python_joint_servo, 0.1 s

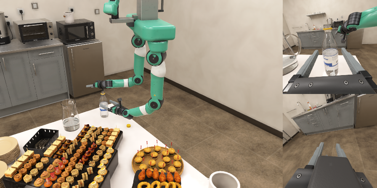R joints 19 -5 90 -62 -35 92, 368 -452 132, 59 -73 -34, -80 -47 -37, 42. L joints -36 -8 71 133 -33 41, 274 -120 126, 51 -86 -3, -86 -51 0, 80. Torso joints 328. Base. Camera 447 1466 994, -24 -86 -45, -96 27 1
right.servo_j([0.324, -0.092, 1.576, -1.074, -0.610, 1.612])
right.gripper.move(0.042)
left.servo_j([-0.629, -0.136, 1.245, 2.329, -0.583, 0.709])
left.gripper.move(0.080)
torso.move(0.328)
base.move(0.000, 0.000, 0.000)

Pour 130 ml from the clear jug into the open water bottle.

right.servo_j([0.324, -0.092, 1.575, -1.073, -0.610, 1.610])
left.servo_j([-0.680, -0.047, 1.147, 2.409, -0.556, 0.641])
